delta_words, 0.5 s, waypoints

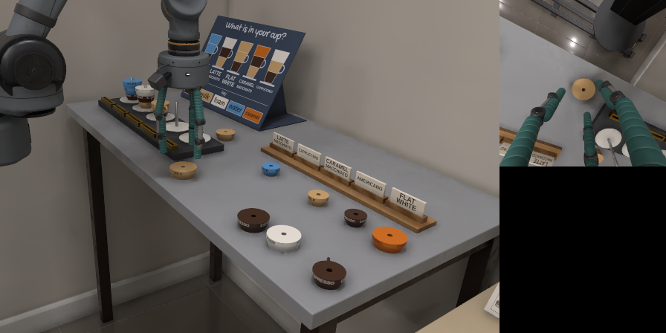R -122 376 970, 0 100 1, -97 0 -25, 74. Base. Camera 444, 2 39 92, 100 -5 0

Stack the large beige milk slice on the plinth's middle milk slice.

R left 3 down 52 away 1 tipaway 0 close 40 B500500500
